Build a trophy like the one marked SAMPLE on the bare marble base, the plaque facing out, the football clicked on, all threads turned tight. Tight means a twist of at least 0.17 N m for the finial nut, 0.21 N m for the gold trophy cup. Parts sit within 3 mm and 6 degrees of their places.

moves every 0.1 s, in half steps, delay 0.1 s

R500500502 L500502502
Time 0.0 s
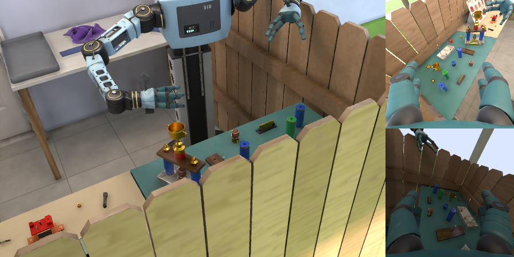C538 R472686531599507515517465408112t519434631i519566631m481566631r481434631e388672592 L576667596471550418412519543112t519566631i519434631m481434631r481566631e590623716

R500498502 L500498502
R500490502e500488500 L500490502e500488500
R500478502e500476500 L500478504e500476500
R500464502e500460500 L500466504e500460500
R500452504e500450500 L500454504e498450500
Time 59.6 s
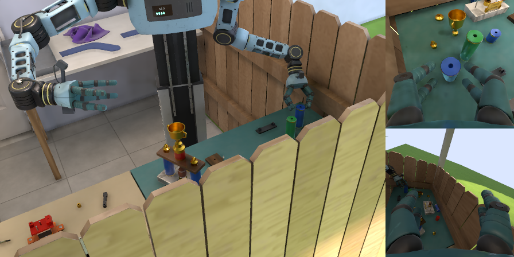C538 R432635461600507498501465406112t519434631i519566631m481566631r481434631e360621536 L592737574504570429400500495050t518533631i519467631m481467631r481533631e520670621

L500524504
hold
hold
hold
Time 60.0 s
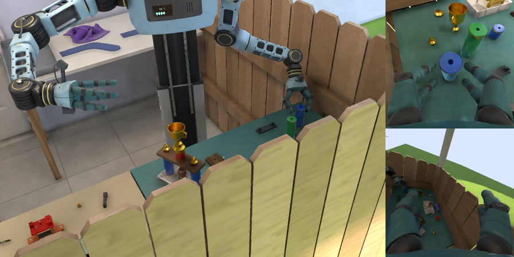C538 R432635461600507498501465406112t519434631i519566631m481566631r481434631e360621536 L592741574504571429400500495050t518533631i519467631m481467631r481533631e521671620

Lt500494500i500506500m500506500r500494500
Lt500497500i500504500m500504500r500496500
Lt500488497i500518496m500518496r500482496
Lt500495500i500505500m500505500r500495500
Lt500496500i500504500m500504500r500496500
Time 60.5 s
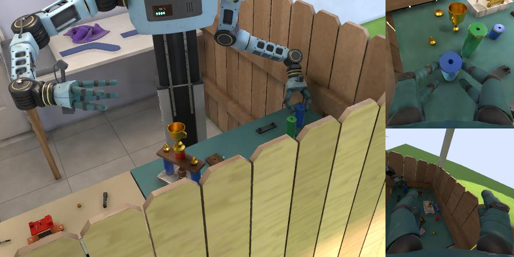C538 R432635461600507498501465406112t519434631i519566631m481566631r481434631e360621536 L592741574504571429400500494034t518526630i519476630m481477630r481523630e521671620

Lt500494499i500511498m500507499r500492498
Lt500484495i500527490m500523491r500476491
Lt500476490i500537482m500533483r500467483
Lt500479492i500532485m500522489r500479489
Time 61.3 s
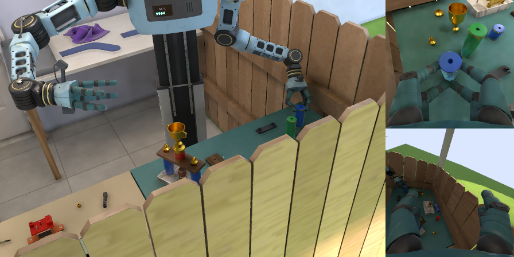C538 R432635461600507498501465406112t519434631i519566631m481566631r481434631e360621536 L592740574504571429400500494031t518524630i519477631m481493626r481506626e521671620

L502404480500496500500t500493499i500512497m500494503r500506503
L499386464500494500500t500495500i500510498m500493503r500507503e473482529
L499378448500494500500t500496499i500508498m500492502r500508502e485476542
L497376438500492500500i500507499m500493502r500507502e497476544
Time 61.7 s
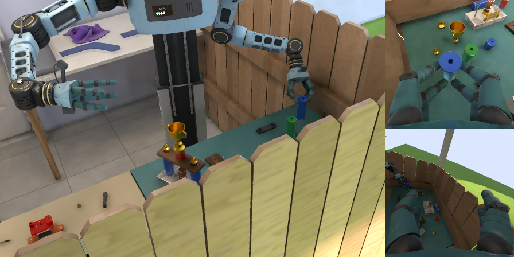C538 R432635461600507498500465406112t519434631i519566631m481566631r481434631e360621536 L592725570506571430400500492033t518525631i519476631m481488629r481512629e517669623

L497376432498492500500t500496499i500506499
L497376430498492502500m500497501r500503501
L497376428498490502500t500495499i500509497m500501499r500499499
L497376428498490502500t500494499i500510497m500503499r500497499
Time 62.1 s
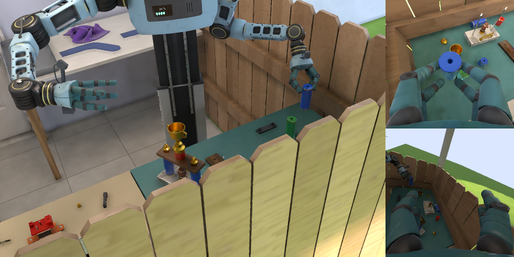C538 R432635461600507498500465406112t519434631i519566631m481566631r481434631e360621536 L592704559509572431401500487033t518525631i519475632m481482630r481517630e516666628

L503378428498488500500
L509384428498488500500t500493498i500511497m500503499r500497499
L518392418498488500500
L522404408500488500500t500494499i500509498m500500501r500501500
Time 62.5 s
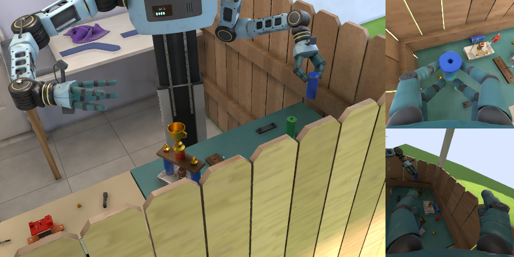C538 R432635461600507498500465406112t519434631i519566631m481566631r481434631e360621536 L592684547513572432402500481032t518525631i519476631m481485629r481514629e523669625

L514420394500488500500t500495499m500499501
L498434384500488500500
L472450381498488498500t500495499i500508498m500498500r500502501
L448464381498488498500t500496499i500507498m500498500
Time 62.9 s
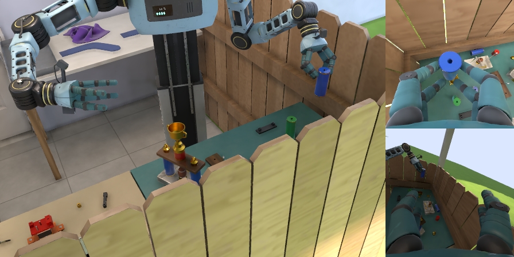C538 R432635461600507498500465406112t519434631i519566631m481566631r481434631e360621536 L594671529518573433403500474033t518525631i519476631m481485630r481515629e538673614

L426476387498488498500m500498500
L410486394498488500500
L396494406498488500500t500494499i500510498m500501500r500499500
L388504416498490500500t500493499i500511497m500503499r500497499
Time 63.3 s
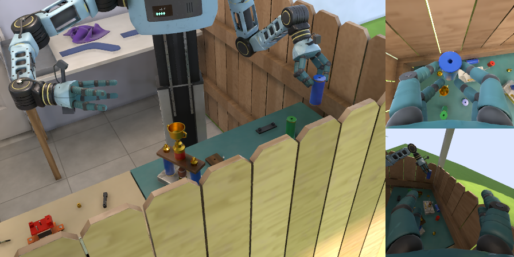C538 R432635461600507498500465406112t519434631i519566631m481566631r481434631e359621536 L582667510523572435406500467033t518525631i519476631m481483630r481516630e543675601

L388520420496490500500m500504499
L394540420496490500500i500510497m500502499r500499499
L400558422496490500500t500495499i500508498m500499500r500502500
L403572428498490500500t500496499i500507498m500497501r500503501e450502477
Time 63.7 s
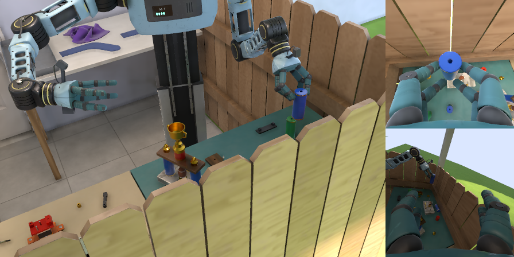C538 R432635461600507498500465406112t519434631i519566631m481566631r481434631e359621536 L565671496528572436408500460032t518525631i519476631m481486629r481514629e537676593

L403580434498492500500t500497499i500506498m500496501r500504501e452500481
L403586440498494500500i500505499m500496501e452498483
L405590444498494500500i500506499m500498501e452498483
L413592450498494500500t500494498i500510497m500503499r500497499
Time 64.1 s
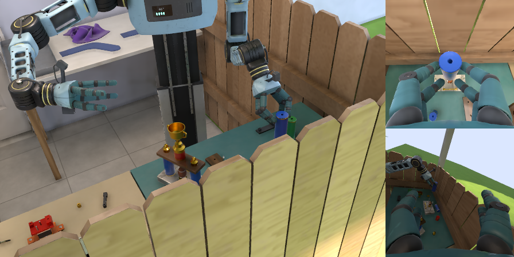C538 R432635461600507498500465406112t519434631i519566631m481566631r481434631e359621536 L549684484532571437410501456033t518525631i519476631m481482630r481518630e528677589

L433588463t500491498i500515496m500508498r500492498
L458580477
L480558490
Lt500493499i500512497m500499500r500501500
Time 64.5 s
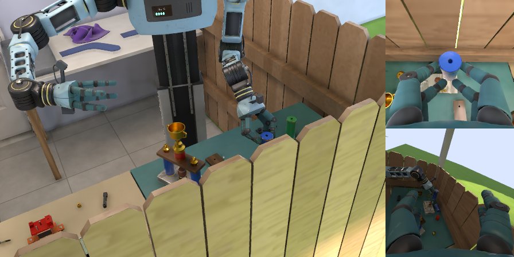C538 R431635460600507498500465406112t519434631i519566631m481566631r481434631e359621536 L539697478534571438412501453032t518525631i519476631m481488628r481512628e522676587

Lt500495499i500509498m500496501r500504501
L500506504t500496499i500507498m500494501r500506501
Li500506499m500495502r500505502
Lt500497500m500495502r500504502
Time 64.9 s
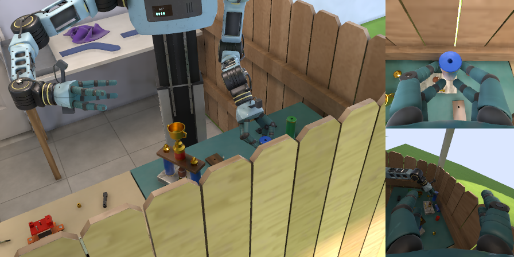C538 R432635461600507498500465406112t519434631i519566631m481566631r481434631e359621536 L538699478533571438411500453033t518525631i519476631m481485629r481515629e522676588

Lt500495499i500508498m500499500r500501500
Lr500499500
Lt500496499i500507498r500500499
Lm500499500r500501500
L504502502
Lt500495499i499508498m500501500r500499500
Lt500494499i499510498m500503500r500497500
L502500504t500493498i499511497m500504499r500496499
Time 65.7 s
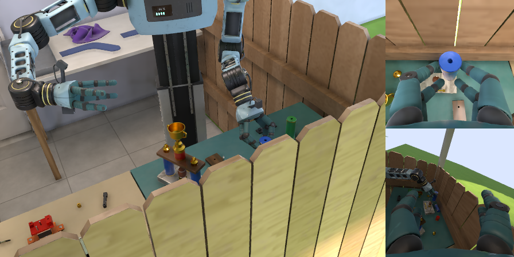C538 R431635461600507498500465406112t519434631i519566631m481566631r481434631e359621536 L538700478533571438411500454033t518525631i519476631m481482630r481517630e522676588

Li499510497m500502499r500498499
Lt500495499i499508498m500499500r500501500
Lt500497499i499507498m500497501r500503501
L500506504t500497500i499506499m500496502r500504502
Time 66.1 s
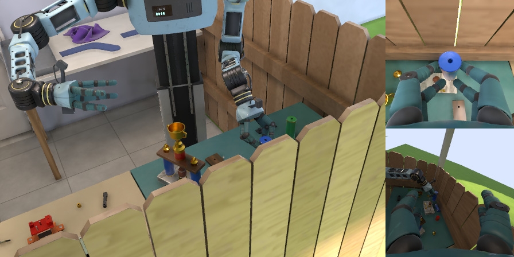C538 R432635461600507498501465406112t519434631i519566631m481566631r481434631e359621536 L538699478533571438411500454032t518525631i519476631m481485629r481515629e522676588

L496514506498500500500m500497501r500503501
L496520508498502500500t500495499i499508498m500501500r500499500
L496520506i499507498m500500499r500500499
L500518506t500496499i499506498m500499500r500501500
